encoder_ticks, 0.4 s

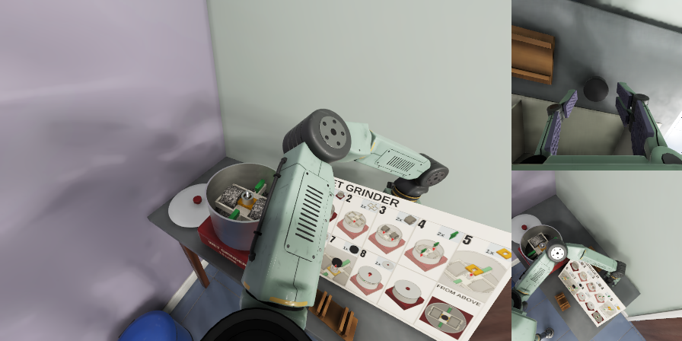R joints 14 120 121 84 53 67 -65, 600 -441 55, 0 0 -100, -29 -96 0, 65. Torso joints 619. Base. Camera 242 0 581, 78 0 -62, 1 -100 0
2212,3415,3423,3007,2657,2813,1305,65,619,0,0,2048

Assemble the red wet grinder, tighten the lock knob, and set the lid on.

2196,3378,3388,3006,2706,2829,1286,65,619,0,0,2048
